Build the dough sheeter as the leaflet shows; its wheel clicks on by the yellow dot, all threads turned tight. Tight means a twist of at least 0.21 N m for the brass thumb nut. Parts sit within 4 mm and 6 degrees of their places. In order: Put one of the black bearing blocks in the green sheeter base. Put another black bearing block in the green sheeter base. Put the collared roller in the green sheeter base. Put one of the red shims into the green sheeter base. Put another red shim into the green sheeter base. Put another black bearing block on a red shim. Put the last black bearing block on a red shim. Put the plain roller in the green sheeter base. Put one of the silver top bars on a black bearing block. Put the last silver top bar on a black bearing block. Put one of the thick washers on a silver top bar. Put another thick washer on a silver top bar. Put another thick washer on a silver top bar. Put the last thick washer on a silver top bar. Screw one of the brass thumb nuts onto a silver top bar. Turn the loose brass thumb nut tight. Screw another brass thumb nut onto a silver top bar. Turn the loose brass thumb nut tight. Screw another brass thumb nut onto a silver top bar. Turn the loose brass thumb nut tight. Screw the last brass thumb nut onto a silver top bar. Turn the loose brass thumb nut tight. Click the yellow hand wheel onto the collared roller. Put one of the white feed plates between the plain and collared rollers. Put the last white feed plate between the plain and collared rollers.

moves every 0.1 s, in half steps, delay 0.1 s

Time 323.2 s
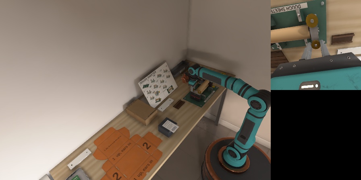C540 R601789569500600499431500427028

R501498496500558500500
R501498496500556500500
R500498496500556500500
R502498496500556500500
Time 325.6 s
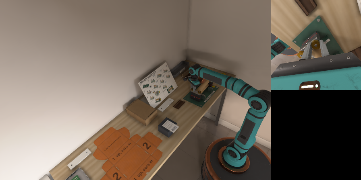C540 R601789569500600500472500596027

R498498498500556500500
R498498498500556500500
R498498498500556500500
R498498498500556500500
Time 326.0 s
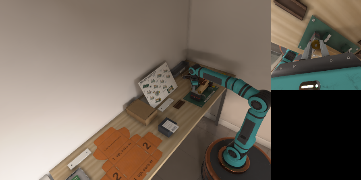C540 R601789569500600500506500600027

R500496498500556500500
R500496498500546500500
R501498497500484500500
hold
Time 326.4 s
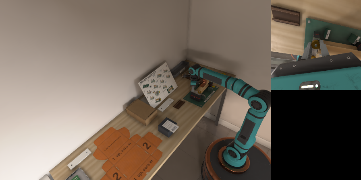C540 R601789569500600500537500593027

hold
hold
hold
R501498498500504500500
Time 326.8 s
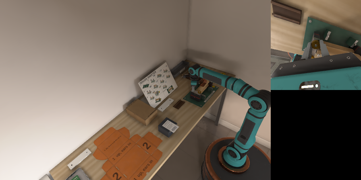C540 R601789569500600500525500597027

R501498498500512500500
hold
hold
hold
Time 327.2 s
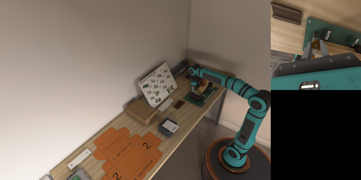C540 R601789569500600500529500596027

hold
R501498498500504500510
R501498498500504500507
hold
hold
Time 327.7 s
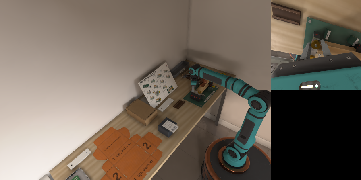C540 R601789569500600500530500595034

R501486497
R501466497
R516448510500494500500
R541442529500484500500
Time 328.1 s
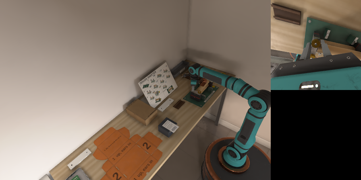C540 R601786569500600500531500595034

R573452552500470500532
R598472572502456501500
R612492583502442500500
R617504587500432500500
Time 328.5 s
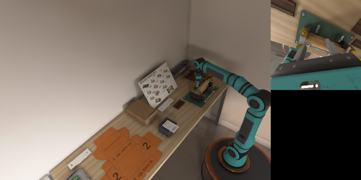C540 R614779579500600500512500599066

R620508588500426500500
R621510587500420500500
R622508588502414498500
R621508588502410499500
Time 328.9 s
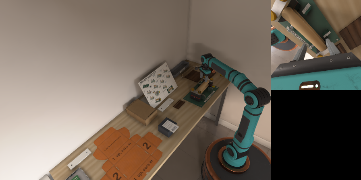C540 R635781595499600499467500594066

R621508587503408499500
R622510588503406499500
R622510587501406498500
R621510587501406499500
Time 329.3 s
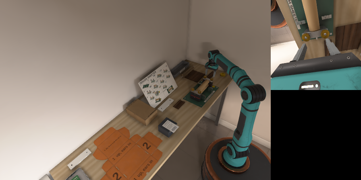C540 R655782610499600500422499562066

R620508588502408499500
R621508588502410499500
R621508587502414499500
R621510588502418498500
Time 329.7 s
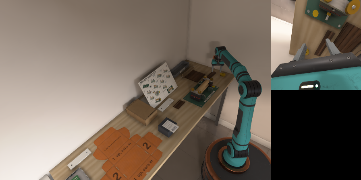C540 R676784626499600500401499511066

R618518585502424498500
R614532583500430498500
R600558571500440500500
R577588555500452500500
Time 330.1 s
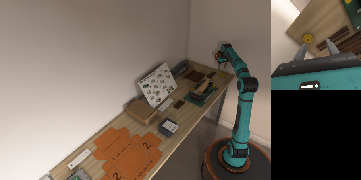C540 R697789642500600499406500466066

R551598534500468500500
R526588515501482498500
R510560503
R501530498
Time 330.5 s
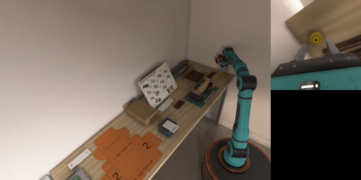C540 R705805648500600499414500449066

R499508497
hold
hold
R498508499502504501500
R498520499
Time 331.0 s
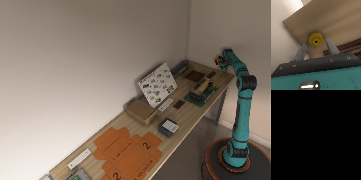C540 R705808648500600499414500448066

R498536499502504501500
R499544497
R499540497
R501526498
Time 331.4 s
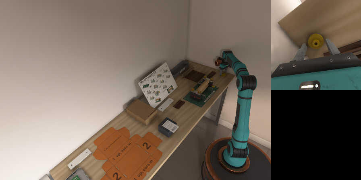C540 R705813648500600500413500450066

R501512498
hold
hold
R501496498502500501487
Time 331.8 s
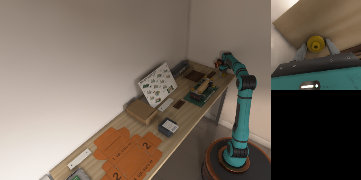C540 R705817648500600500413500450066

hold
hold
hold
hold
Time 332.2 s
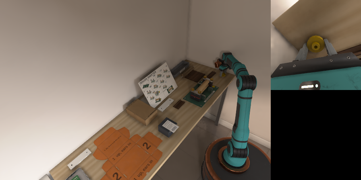C540 R705817648500600501413500450055

hold
R499476495
R494452490
R474424469500496500500
R450412446500494500500
R428412421500490500500
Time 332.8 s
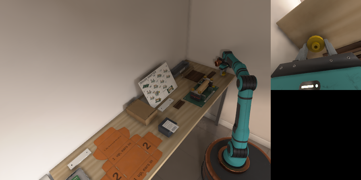C540 R704811647500600501413500450055

R415422408500486500500
R408432401500484500500
R405436400499482502500
R404438400499482502500
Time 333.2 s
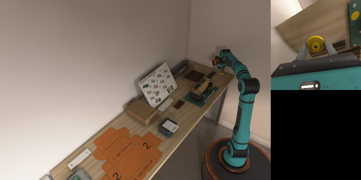C540 R690797632500600501418501443055

R405438399499482502500
R406438399500484500500
R406440400500486500500
R409454403499488502500
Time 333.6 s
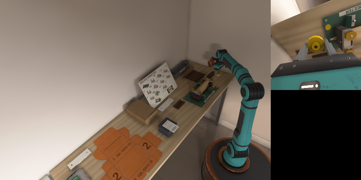C540 R673786615500600501424500435055

R416472411499490501500
R438500434
R464522460
R486534483
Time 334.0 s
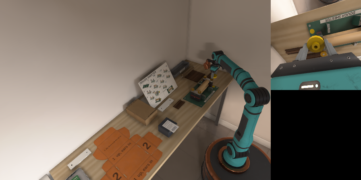C540 R658781600500600501429501430055

R496530493
R500522494
R504514493500498500497
R517516483496498496500
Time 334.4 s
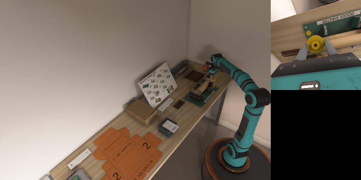C540 R656786598500600500429500430055

R528518472491500492500
R528522472489500492500
R520524480490500490500
R508522491490500490500
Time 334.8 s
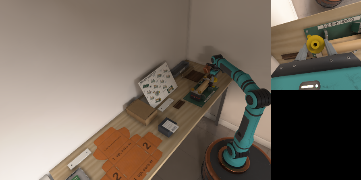C540 R659789594503600497429500430055

R500520497490500490500
R494518503491500492500
R492514506493500493500
R493510507
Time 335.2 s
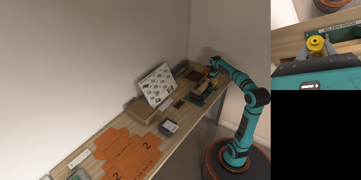C540 R660793594509599491429500429055

R493508507
R494504506
R494502506
hold
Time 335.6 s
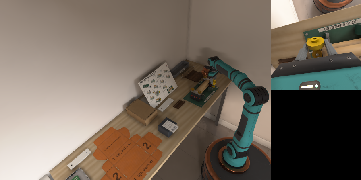C540 R659795595511599489429500430055

R499498499
R504498493
R508496489
R514496486
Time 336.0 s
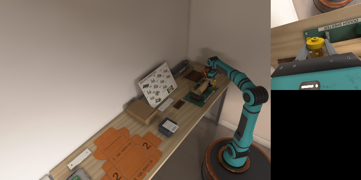C540 R658795596511599489429500429054

R516496484
R511498486
R506498492
hold
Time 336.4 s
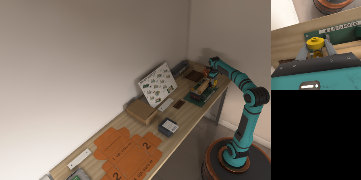C540 R660795593511599489429500429054

hold
R501474499500500500490
R501448499500502500490
R503410500503512500490
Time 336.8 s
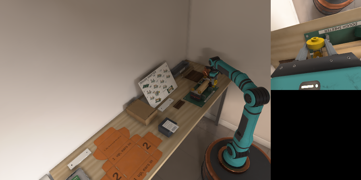C540 R660793593511599489429500429054

R503392506503524500500
R506410522506542500500
R510450543507560501500
R514508564510584500500
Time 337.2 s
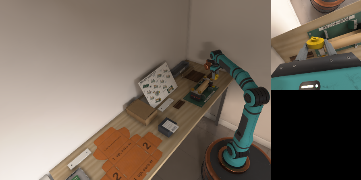C540 R661777596509599490418501443054

R515550575512606500500
R516578577511622500500
R515590576510628503500
R510602571508626502500
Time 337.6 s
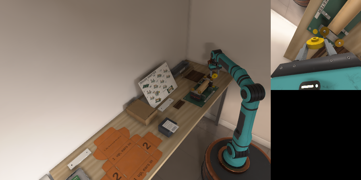C540 R663786609502600492400503504054

R504608560505616503500
R493596536503584503500
R485572510503548501500
R486538495503520500500
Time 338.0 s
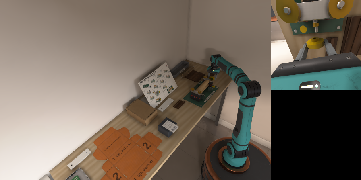C540 R664804619496600495422500562054

R492516494
hold
hold
hold
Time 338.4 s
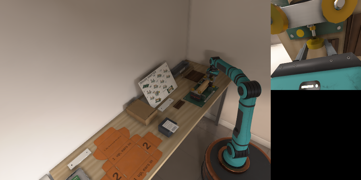C540 R662808619496600496425500566054

hold
R498494494500498500500
R495494494
R492494491500498500500
R492496491
R494496490
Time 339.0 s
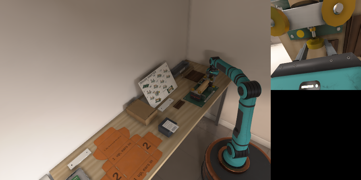C540 R661808618496600496425500566054

R494496490
R492496488
R491498487
R490496488
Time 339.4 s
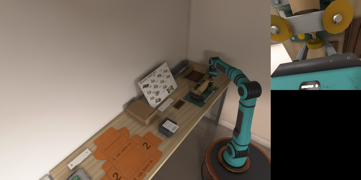C540 R660808617496600496424500566054

R490496488
R491496489
R491496487
R491496487
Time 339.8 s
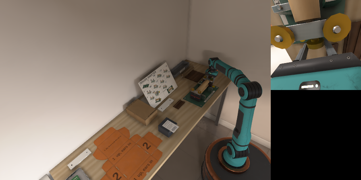C540 R658808615496600496424500566054

R491496487
R488496486
R486496483
R484496482
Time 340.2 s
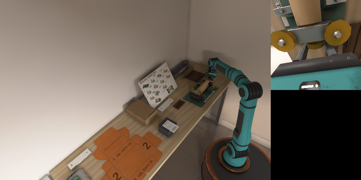C540 R657808614497600496424500565054

R483496480
R483496480
R499496496498500501500 B500500500
hold
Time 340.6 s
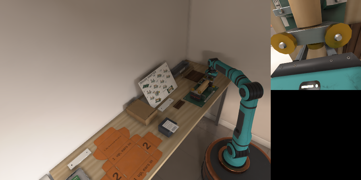C540 R657808614498600498425500566054

hold
R497496497497500503500
hold
hold
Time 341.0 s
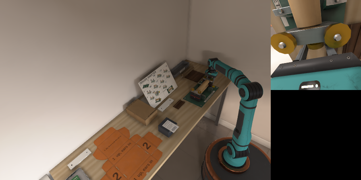C540 R657808614498600498424500565054

R499496496497500505500
R502496499
R504496502
R505496503497500503500
